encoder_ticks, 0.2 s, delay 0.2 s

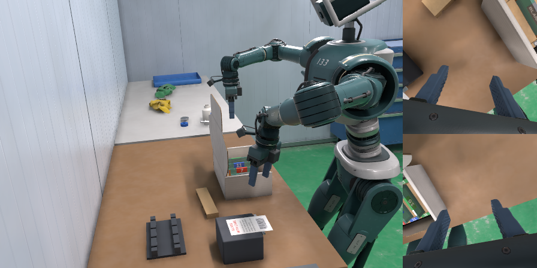R joints 93 68 -95 116 91 -87 48, 401 -296 198, 0 1 -100, 0 -100 -1, 64. L joints 104 56 -125 137 69 -60 45, 332 179 131, 17 -13 -98, -64 -77 -1, 64. Torso joints 437. Base. Camera 431 1281 687, 6 -94 -34, -100 -4 -6
3105,2820,972,3368,3078,1057,2595,64,3234,2683,628,3608,2830,1362,2562,64,437,0,0,2048

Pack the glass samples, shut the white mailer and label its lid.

3105,2820,972,3367,3078,1057,2595,64,3240,2748,658,3434,3034,1366,1982,64,437,0,0,2048
